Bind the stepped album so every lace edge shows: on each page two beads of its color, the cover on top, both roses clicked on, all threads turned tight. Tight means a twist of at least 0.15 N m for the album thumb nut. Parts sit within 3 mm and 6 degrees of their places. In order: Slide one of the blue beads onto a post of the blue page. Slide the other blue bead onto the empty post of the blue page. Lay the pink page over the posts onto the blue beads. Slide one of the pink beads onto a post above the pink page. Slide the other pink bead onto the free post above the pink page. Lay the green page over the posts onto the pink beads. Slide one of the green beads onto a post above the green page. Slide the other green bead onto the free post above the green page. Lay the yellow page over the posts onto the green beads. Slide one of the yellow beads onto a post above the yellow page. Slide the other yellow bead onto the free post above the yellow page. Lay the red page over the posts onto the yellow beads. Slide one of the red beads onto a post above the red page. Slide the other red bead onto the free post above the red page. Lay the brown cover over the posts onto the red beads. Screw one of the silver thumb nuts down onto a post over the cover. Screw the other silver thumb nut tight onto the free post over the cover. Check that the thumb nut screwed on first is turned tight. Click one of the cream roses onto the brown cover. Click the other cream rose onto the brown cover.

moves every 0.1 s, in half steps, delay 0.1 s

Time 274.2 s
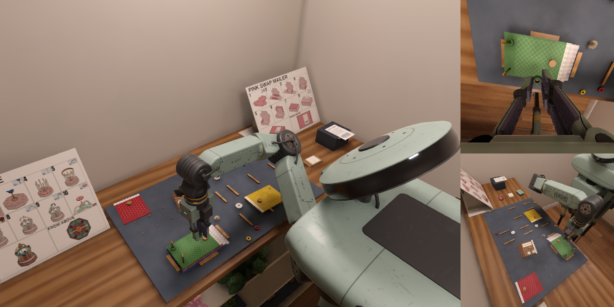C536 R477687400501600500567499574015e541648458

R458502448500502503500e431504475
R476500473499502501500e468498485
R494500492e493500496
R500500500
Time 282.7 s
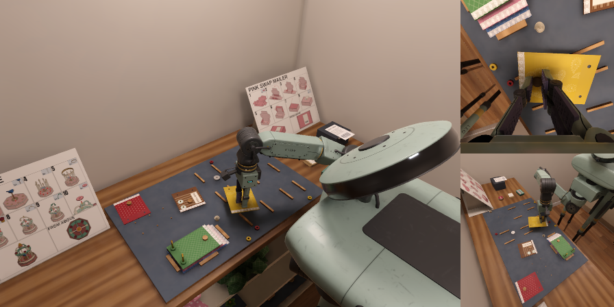C536 R513693442496600496470502595015e600660457

R482496484503462500500e478490507
R484496485503464500500e484474496
R485494484501464501500e482486502
R485496484501462501500
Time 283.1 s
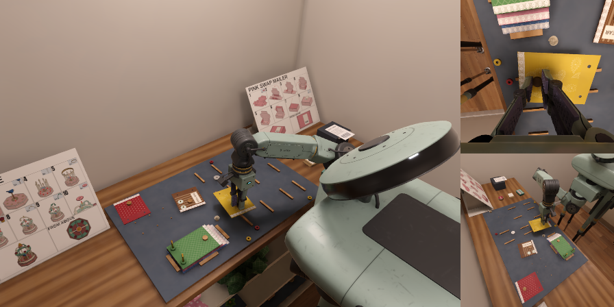C536 R508692438497600497442500581015e594658459

R482496484501462501500
R482496484503464500500
R484496485503464500500
R484496485501462499500e482484499
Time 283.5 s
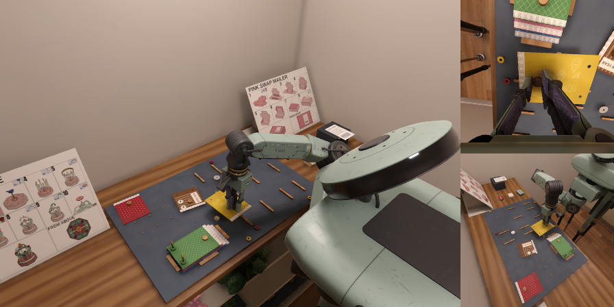C536 R505691435497600498421499561015e587660463

R482496484500462500500e484474494
R484496482501462501500
R482496484501464501500
R482498484501464501500
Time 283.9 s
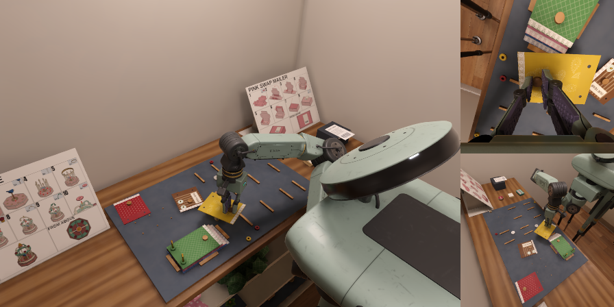C536 R502690432498600498408499539015e584657462

R484498482501462499500
R484498482501462499500
R481498483501462501500e475492501
R481498483501464501500e484476494
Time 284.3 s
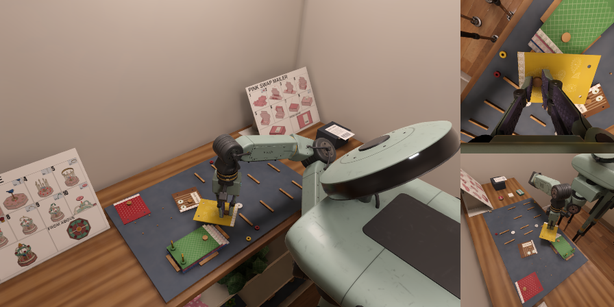C536 R498690428499600498401499511015e576660465

R481496483501464499500e476482497
R481498483501464499500
R481500483500462500500
R481500483500462500500
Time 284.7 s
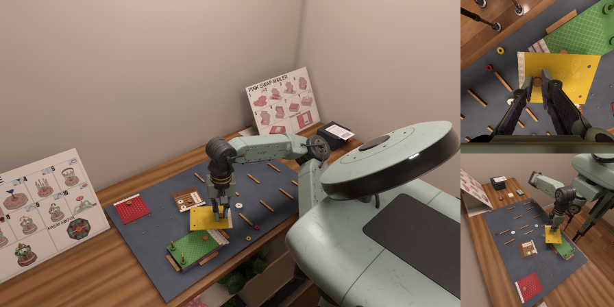C536 R493689424499600499401499483015e570657465

R479500481501464501500
R478500480503464500500
R479500478501462499500e469488496
R479500478500462500500e480476490
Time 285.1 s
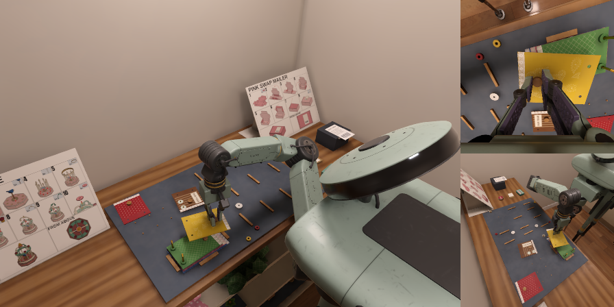C536 R489689420499600500410499456015e561659466

R479498478500466500500e474486493
R485500487500480500500e477498498
R494502495500492500500
R500500500
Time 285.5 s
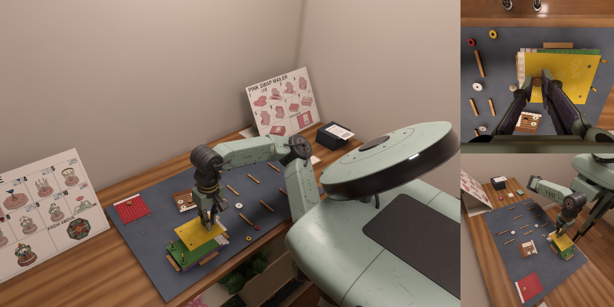C536 R485689416500600500423500436015e555656465

hold
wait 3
R503500500
hold
hold
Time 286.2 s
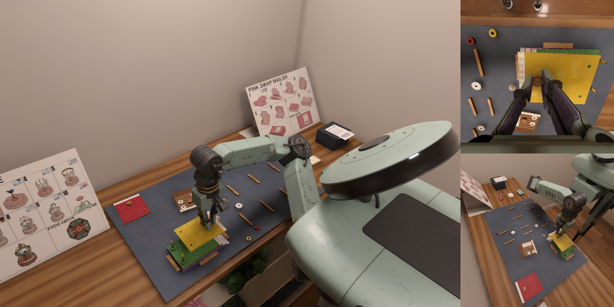C536 R485689416500600500423500436015e556656465

hold
R482498484500498500500
R464498468
R466502469
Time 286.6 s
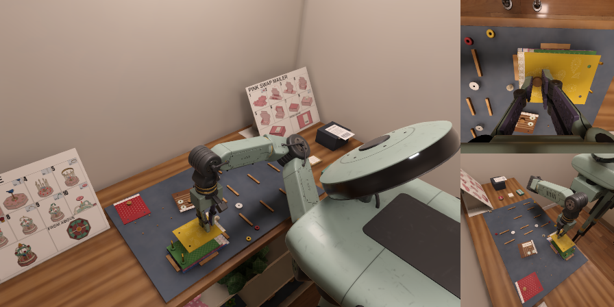C536 R483689413500600500424500435015e554656465

R479506481500498500500
R490508491
R496508496
R500508500
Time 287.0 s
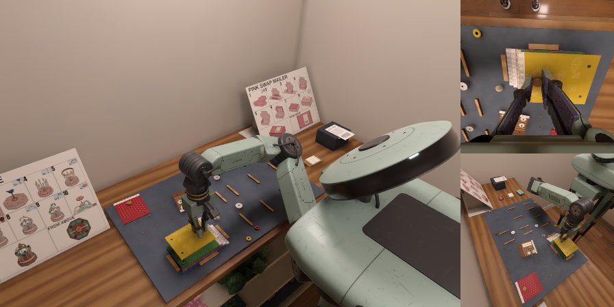C536 R478691410501600500425500434015e547654463

R500508500
R500512500
R500518500
R501530501
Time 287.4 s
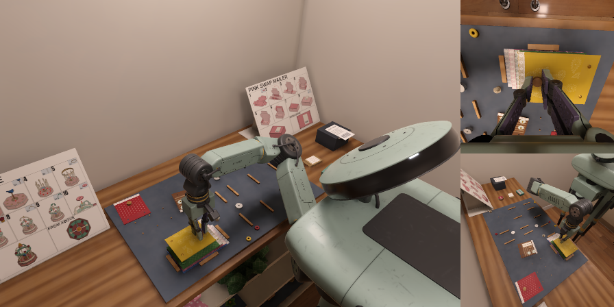C536 R478693409500600500425500434015e547655463

R500538500
R500530500
R500514500500500500510
R500504500
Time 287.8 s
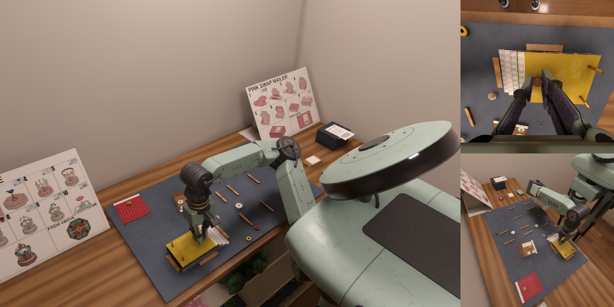C536 R479700410500600500425500434015e547658465

R500502500
hold
hold
hold
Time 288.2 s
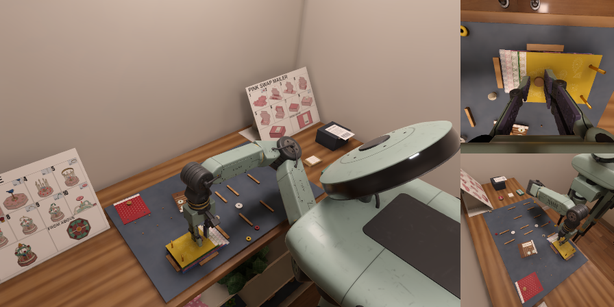C536 R479700410500600500424500434025e547658465

R499490499
R503478500500502500500
R521474503500508500500
R544480508500514500500
R568494511500522500500e574492502
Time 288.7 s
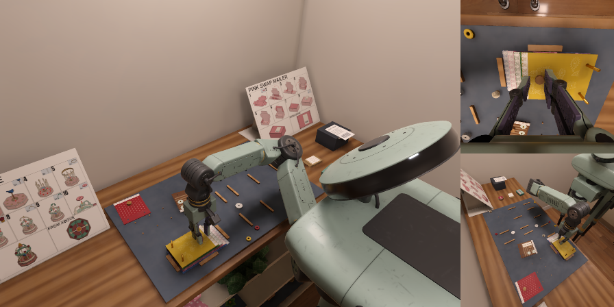C536 R480696410500600500423500436025e549657464

R581510512500526500500
R587516514500528500500
R587518514499528499500
R584520514499528499500
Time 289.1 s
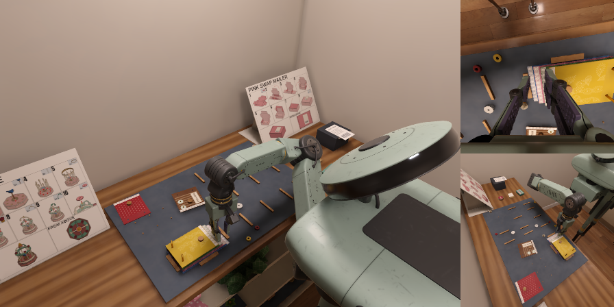C536 R497697413499600500413500452025e567657465

R580518513499526499500
R566514511500518497500
R550512508500512497500
R524506503500506500500
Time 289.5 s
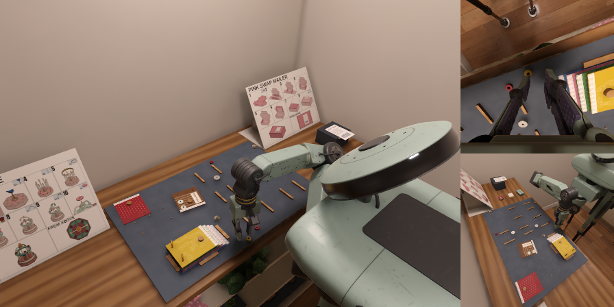C536 R514701415499600500405500468025e587663463

R509502502
hold
R500500500500500497500
hold
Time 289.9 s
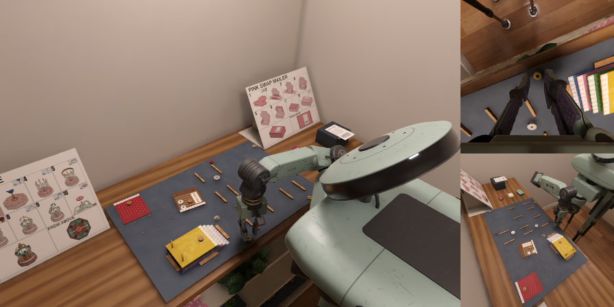C536 R517701416499600500404499471025e591665463

R500502500
R500516500e508502500
R500530500
R500530500
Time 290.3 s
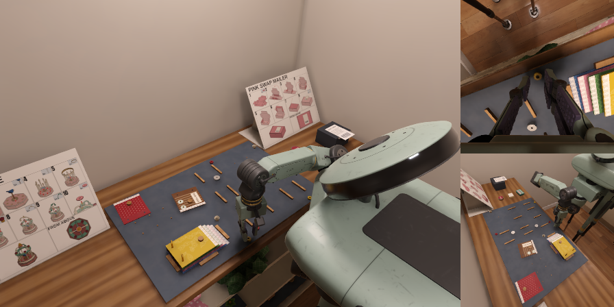C536 R517703416500600500404500471026e591665463

R500524500
R500514500
R500508500
R500506500500500500487
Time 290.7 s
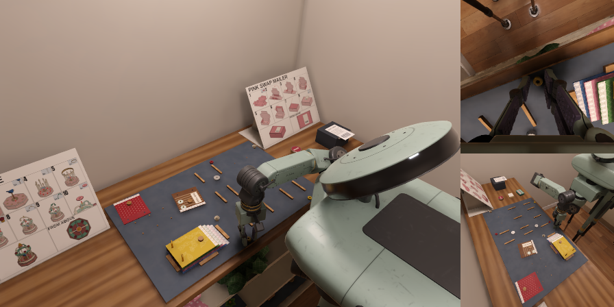C536 R517708416500600500404500471025e591667463

hold
hold
R500504500
R500504500
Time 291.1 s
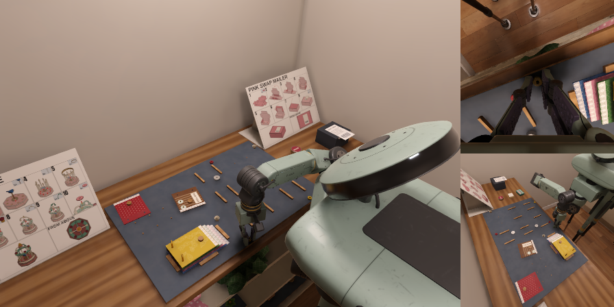C536 R517708416500600500404500471015e591667463

hold
R500504500500500500496
hold
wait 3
R500488500
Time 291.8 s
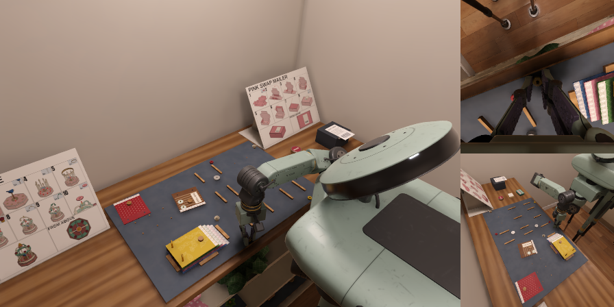C536 R517708416500600500404500471015e591667463

R496470499
R475458488
R451454477
R430456466
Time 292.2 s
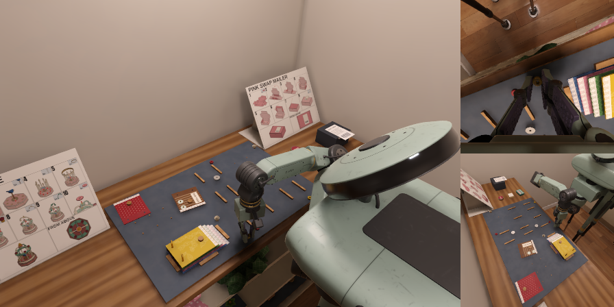C536 R514701414500600500404500471015e584660463

R419458461e409432490
R413460459e395452494
R412464457e382474496
R410470456e378492494
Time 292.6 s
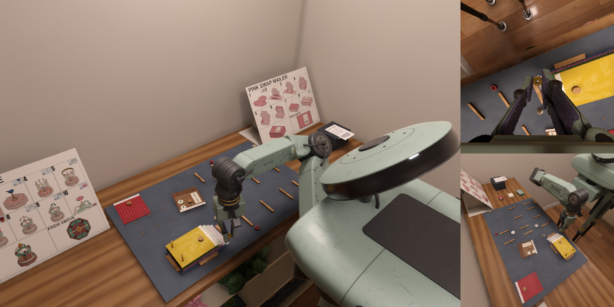C536 R498693407501600500404501471015e567650462

R410476456e382496487
R409484458e393494478
R410490459e391508477
R426496465e413512477
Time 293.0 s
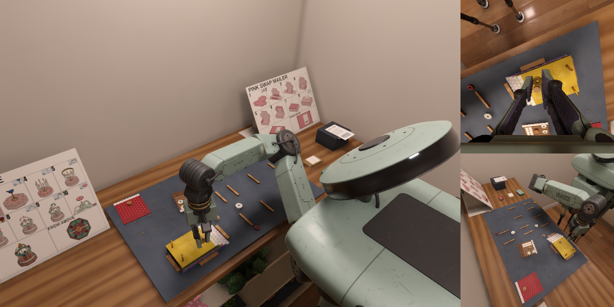C536 R476687396501600500404501471015e535648457

R444500473e441504479
R470500486
hold
hold
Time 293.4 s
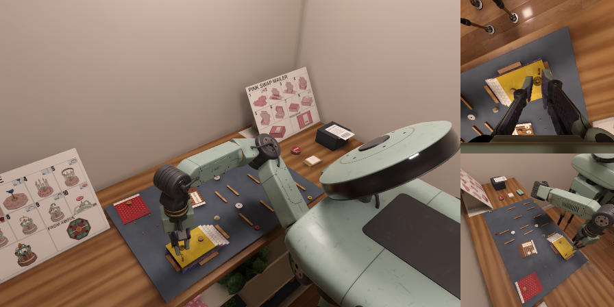C536 R466687391501600500404501471015e527648454

hold
R501514496
R501526493
R500524494
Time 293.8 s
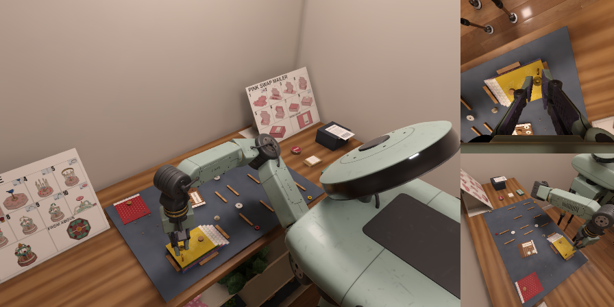C536 R466689391500600500404500471015e526649454

R501516499
R500514500
R500516500
R500530500
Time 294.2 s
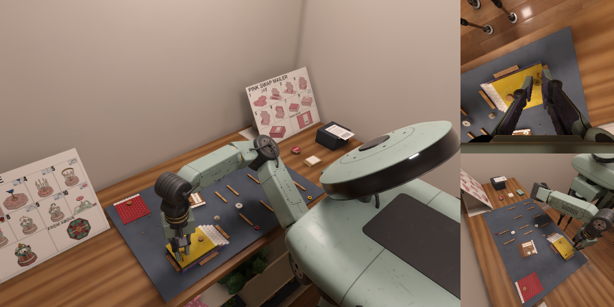C536 R466693390500600500404500471015e526651455

R500540500
R500532500
R500516500500500500511
hold
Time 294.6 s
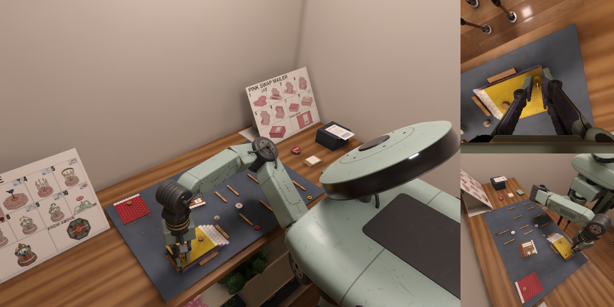C536 R466699390500600500404500471015e526653456

R500502500
hold
hold
hold
R500488500
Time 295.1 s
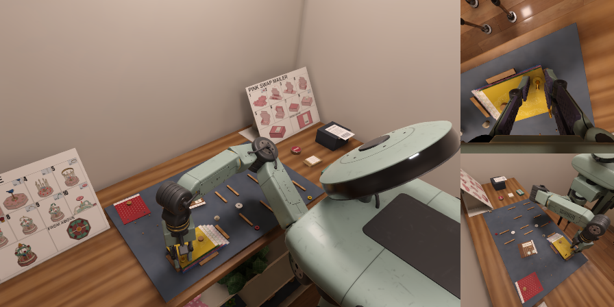C536 R466700390500600500404500471026e526653456

R501474501
R506450503500506500500
R513434509500512500500
R544450529500516500500
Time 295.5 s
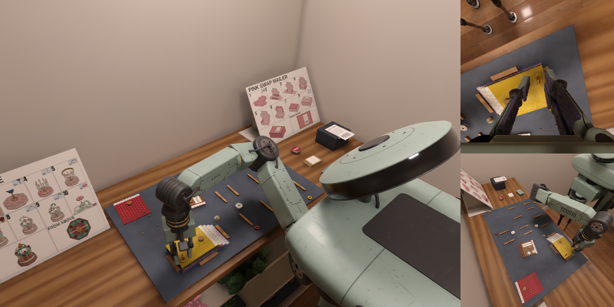C536 R467694390500600500404500473026e527651455

R572476549500518500500
R586496557500518500500
R589504559500520500500
R589510559499520499500
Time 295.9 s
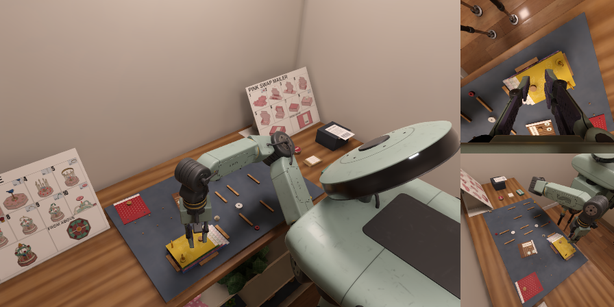C536 R480687399499600500401499485026e542650460

R589514559500522497500
R589514559500522497500
R591514558501522499500e630520497
R591514558501522499500e643504476
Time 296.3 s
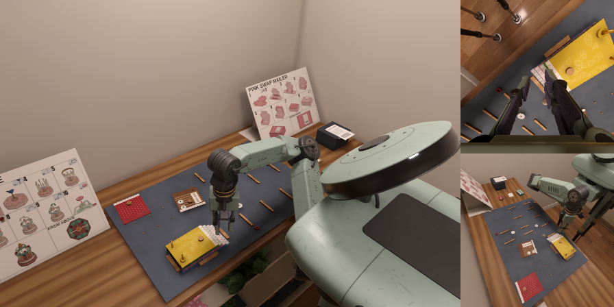C536 R499689412499600500400499501026e566658466

R589514557500522497500e647500458
R588514558500522497500e645500442
R589514559501524499500e637506433
R586514557500524500500e625506422
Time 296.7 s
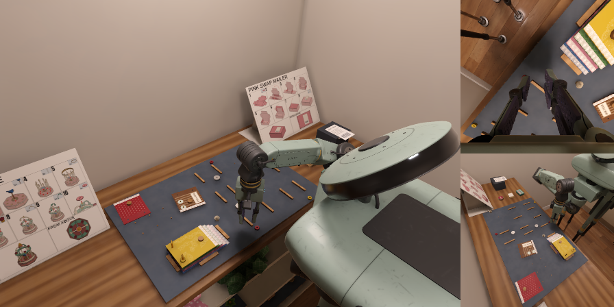C536 R521692427499600500402499520026e605660454

R588516558499522499500e617504409
R588514558500522497500e603492396
R588512558501522499500e587498398
R588512558501522499500e572504406
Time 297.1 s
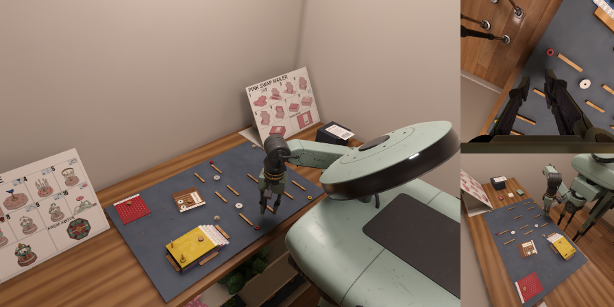C536 R538695438500600499406500535026e624660438

R589514559501522499500e560508414
R589514560501520499500e547500416
R588512558501520499500e537498423
R588512558501518499500e527504438
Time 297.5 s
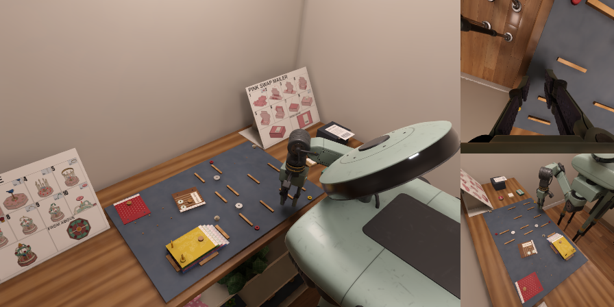C536 R557698450499600499413500549026e638662419

R583514557501518499500e518490441
R570512548501514499500e511488456
R551506536501510499500e506498478
R528504520
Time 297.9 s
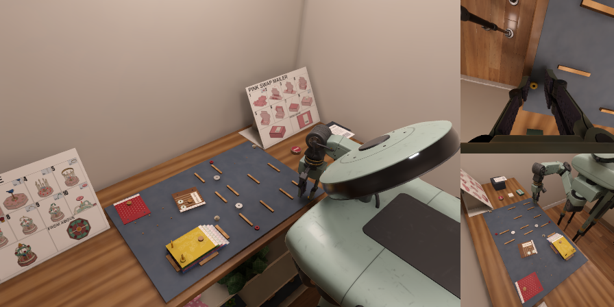C536 R575701462499600499420500560026e642661406

R509502508
hold
hold
hold
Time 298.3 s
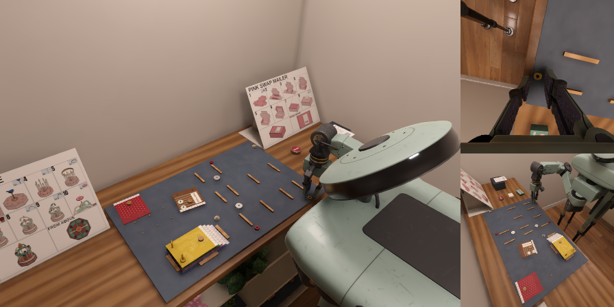C536 R578701465500600500421500562026e643661405

hold
hold
R497500500
hold
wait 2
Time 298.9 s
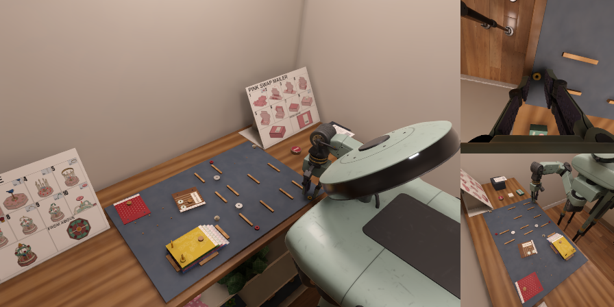C536 R578701465500600500421500562026e643661405

R501514499
R501530499
R500532500
R500524500
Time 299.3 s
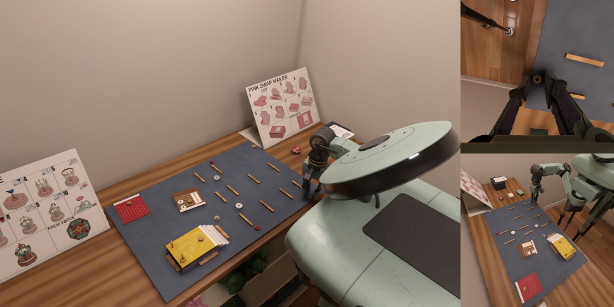C536 R578706464500600500421500562026e643663405

R500514500
R500508500
R500504500500500500486
hold
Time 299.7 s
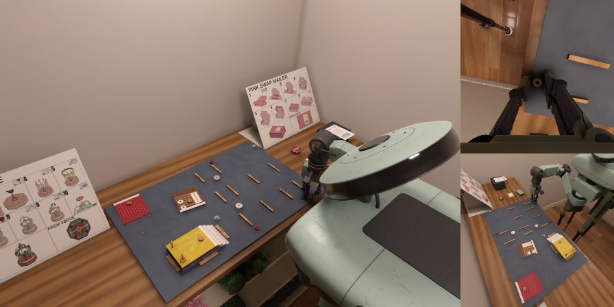C536 R578708464500600500421500562026e644665405

hold
hold
hold
hold
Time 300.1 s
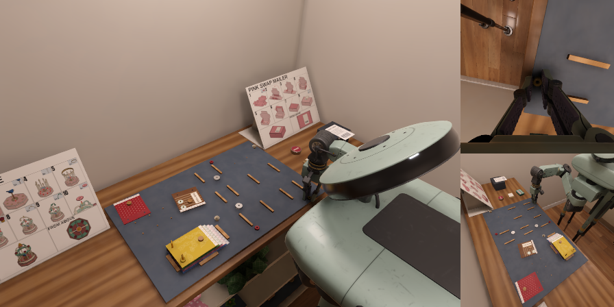C536 R578708464500600500421500562015e644665405

R501504501500500500496
hold
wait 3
R500486500
R496470499
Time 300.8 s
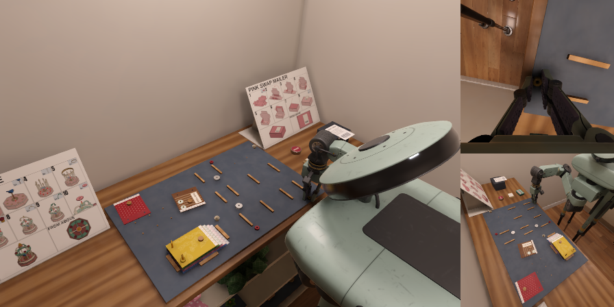C536 R578708464500600500421500562015e644665405

R470464486
R441466470
R420472460
R409476455e471470547
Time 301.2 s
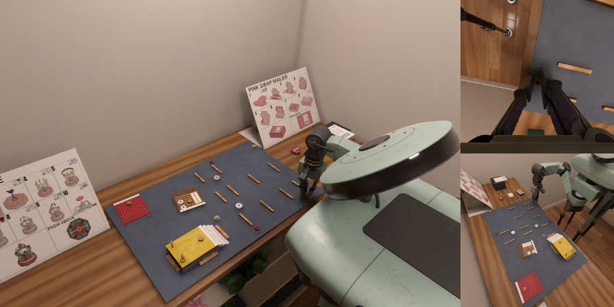C536 R571701461500600500421500562015e642660408

R403480452e466482564
R401482451e459494581
R403482449e448498590
R400480450e436492591
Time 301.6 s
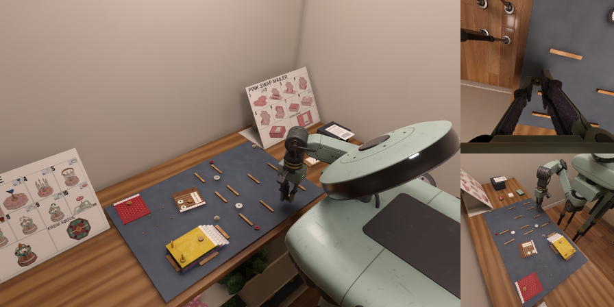C536 R551696451500600501421500562015e634655421

R403482452e424494593
R400480450e410498599
R403482452e403484580
R403482452e396478567
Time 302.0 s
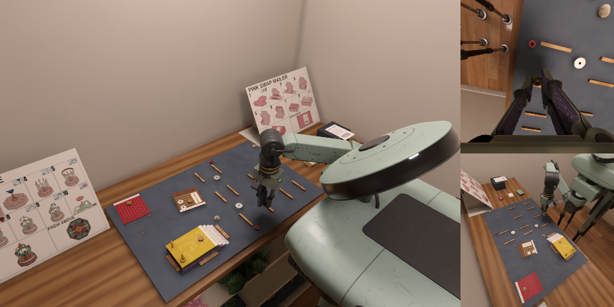C536 R530692440501600500421500562015e617653441

R403484452e392472553
R401486451e381484554
R401488451e369500554
R403490452e368508544
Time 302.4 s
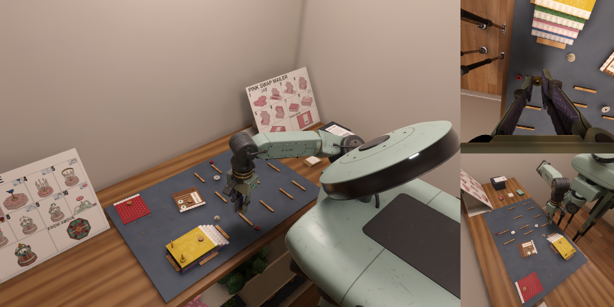C536 R508688429501600500421501562015e592647454

R403494452e371500526
R401498451e372502516
R400500450e373504506
R400502452e383498491
